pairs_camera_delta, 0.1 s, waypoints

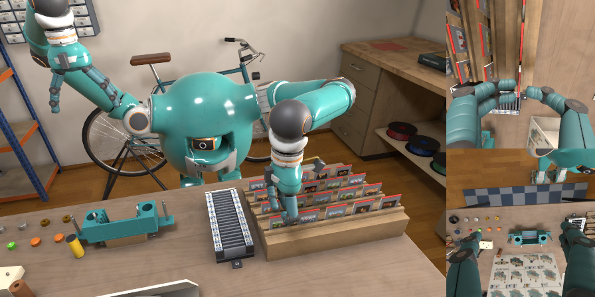R -341 -112 703, 6 83 55, 98 -14 10, 126, tips 0 -75 146, 12 74 147, -12 74 147. L 131 143 627, 6 83 55, 18 54 -82, 13, tips 0 16 130, 12 -15 131, -12 -15 131. Base. Camera 598, -6 -83 -55

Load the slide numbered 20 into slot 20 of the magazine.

L: position x=-1 y=+3 z=+3 rotation rx=-0.3 ry=-0.1 rz=+0.0 grip=-3 thumb thumb_x=+0 thumb_y=-3 thumb_z=+0 index index_x=+0 index_y=+2 index_z=+0 middle middle_x=+0 middle_y=+2 middle_z=+0 | base forward=+0 left=+0 turn_left=+0.0
